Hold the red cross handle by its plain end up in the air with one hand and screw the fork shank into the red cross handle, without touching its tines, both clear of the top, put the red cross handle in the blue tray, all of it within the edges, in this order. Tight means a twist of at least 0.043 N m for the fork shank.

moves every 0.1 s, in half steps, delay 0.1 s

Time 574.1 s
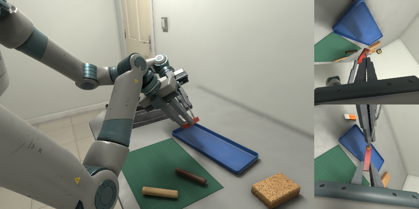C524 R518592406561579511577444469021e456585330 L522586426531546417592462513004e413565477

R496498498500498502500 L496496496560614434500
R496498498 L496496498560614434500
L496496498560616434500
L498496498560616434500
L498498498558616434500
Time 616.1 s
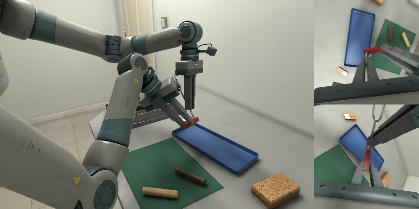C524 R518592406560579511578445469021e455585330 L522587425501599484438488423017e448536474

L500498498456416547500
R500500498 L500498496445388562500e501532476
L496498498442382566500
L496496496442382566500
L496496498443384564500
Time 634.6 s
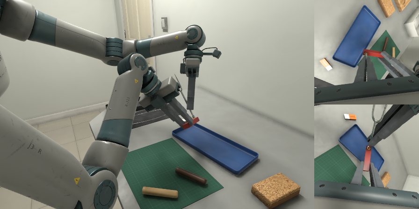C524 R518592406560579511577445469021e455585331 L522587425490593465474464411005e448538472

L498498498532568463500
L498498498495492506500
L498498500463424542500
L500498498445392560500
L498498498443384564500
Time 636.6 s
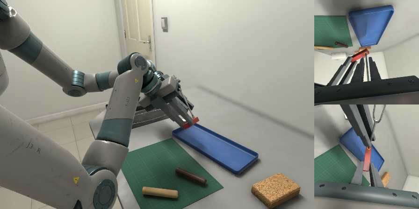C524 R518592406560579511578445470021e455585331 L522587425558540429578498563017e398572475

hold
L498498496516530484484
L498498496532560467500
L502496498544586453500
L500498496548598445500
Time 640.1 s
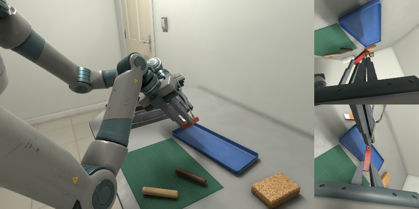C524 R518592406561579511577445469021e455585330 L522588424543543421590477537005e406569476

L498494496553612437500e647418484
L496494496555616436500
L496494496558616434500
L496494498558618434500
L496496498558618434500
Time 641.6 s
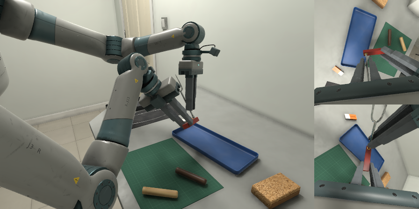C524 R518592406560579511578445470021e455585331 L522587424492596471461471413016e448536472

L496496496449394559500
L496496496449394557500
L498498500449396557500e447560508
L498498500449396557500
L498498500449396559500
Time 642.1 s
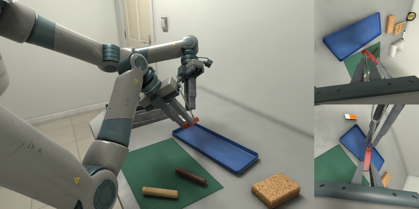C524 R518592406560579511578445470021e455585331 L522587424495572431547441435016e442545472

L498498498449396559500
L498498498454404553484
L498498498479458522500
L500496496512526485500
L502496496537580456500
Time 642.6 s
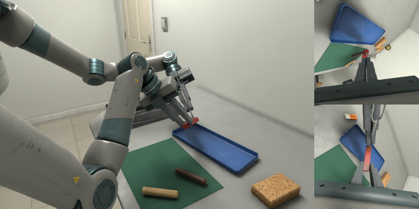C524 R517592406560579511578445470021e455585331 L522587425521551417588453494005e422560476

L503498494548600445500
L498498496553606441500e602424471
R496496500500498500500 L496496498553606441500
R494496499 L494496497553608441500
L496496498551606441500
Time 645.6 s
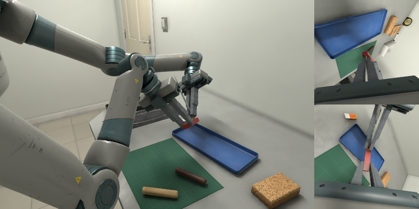C524 R518592406560579510578445470021e456585330 L523593420485558420560441446008e448547464

L496504504553604441500
L495504506557616436500
L497502508557618436500e525464491
L497502508555612440500
L499500506539578458500
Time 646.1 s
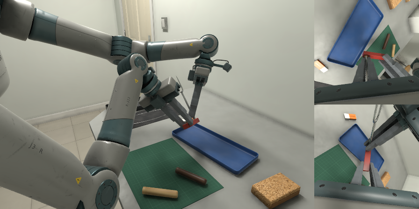C524 R518592406561579511577445469021e456585330 L522594422473591468477462411008e457536461

hold
hold
L500498498500502500500
hold
hold
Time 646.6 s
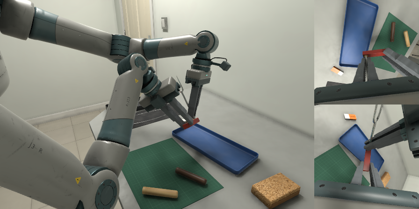C524 R518592406561579511577445469021e456585330 L523594423480597486450477416008e457535462

L498496498500500500510
L498498498500500500508
L498498498
hold
L498496498
L500488500502502504500
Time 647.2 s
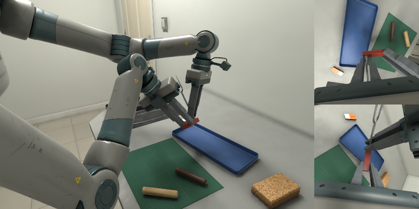C524 R518592406561579511577445470021e456585330 L523594422480597486450477416016e457535462

L502480500503504508500e526470483
L504472502505504513500e533458477
L504472502507504513500e533456475
L502478502e522470482
hold
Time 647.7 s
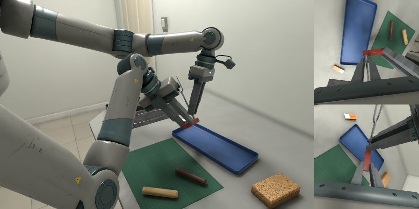C524 R518592406561579511577444469021e456585330 L523590423474596488450476417016e461529460

hold
L496498500500500500484
hold
hold
hold
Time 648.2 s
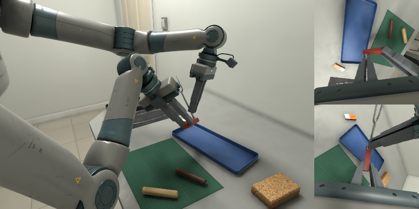C524 R518592406561579511577445470021e456585330 L523589424472595489450476417005e462527459

hold
hold
R498498498500500500519 L498498498
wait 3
R496494498
R490486497e489500509
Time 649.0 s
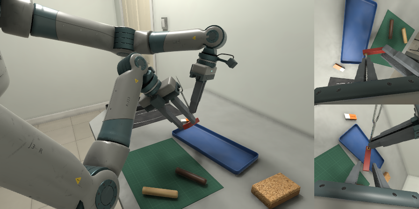C524 R518592406561579511578445470040e456585330 L523589423472595489450476417005e462527459

R479472492e484500514 L502500496498500496500
R468456484e486500515 L507504495497500492500e495498508
R467448472e489502511 L519512492492502479500e485498525
R477452455e490504499 L534522488484504466500e472508539
R492468447e491508489 L550532483477506451500
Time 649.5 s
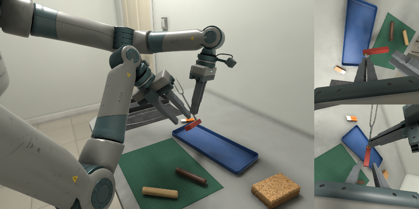C524 R513585403561579511578445470040e453585332 L526591423479597487447478418005e461527461

R504482450e492510485 L563540477471506438500
R506492464e493508489 L573542474468508430500
L577540474464508426500
L575540476466508426500
L571540478468506430500
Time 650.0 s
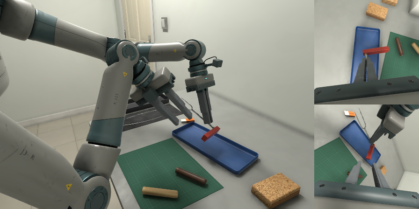C524 R513582395560579511578445470040e451587330 L540600418521592466434487426005e448538471

L558544482472504441500
L544550487479504453500
L527558493487502468500
L515558496494500481500
L506552497
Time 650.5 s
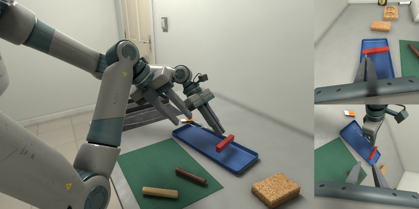C524 R513582395561579511578445470040e451587330 L551611415549571450429500429005e436554471

L500540496
L498528498
L498516498
hold
hold
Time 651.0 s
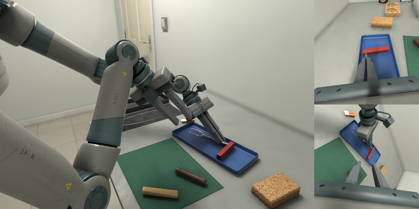C524 R513581395561579511577445470040e451587330 L551618415551570450429501429005e434559467

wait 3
L500498498500500500500
hold
hold
L498498498
hold
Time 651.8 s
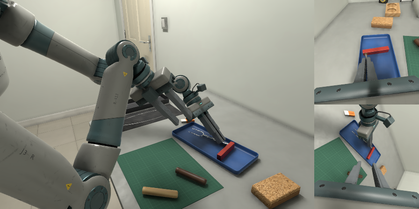C524 R513582395561579511578445470040e451587330 L551618415551570450429501429005e435558467

L498498498500500500511
hold
L498498498
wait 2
L496494500
L494490503
L489476507
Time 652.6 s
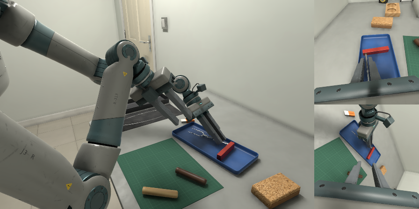C524 R513582395561579511578445470040e451587330 L551618415551570450429501429016e434559467

L487458511
L483436512
L480424514
L480424516
L483430512
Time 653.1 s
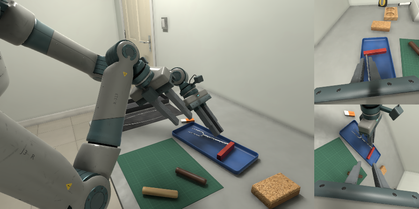C524 R513582395561579511578445470040e451587330 L548609418552570450430501429016e432555473

L487446509
L492464503
L494482499
hold
L498496498
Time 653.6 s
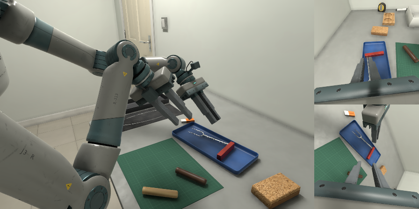C524 R513582395561579511578445470040e451587330 L546598420551570450430501429016e430551479

hold
hold
hold
hold
hold
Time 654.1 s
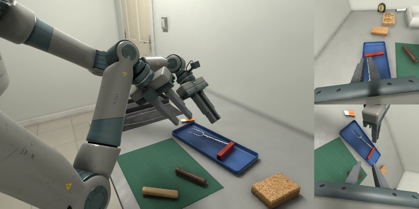C524 R513582395561579511578445470040e451587330 L546598420551570450430501429016e430551479

hold
hold
hold
hold
hold
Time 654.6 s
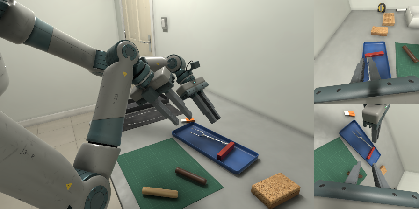C524 R513582395561579511578445470040e451587330 L546598420551570450430501429016e430551479

done
